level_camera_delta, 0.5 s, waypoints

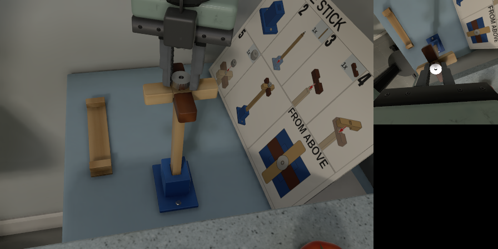R 11 307 357, 0 100 0, 99 0 -16, 24. Camera 574, 4 75 67, 100 -6 0

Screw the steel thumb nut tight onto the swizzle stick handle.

R500500500500556500518
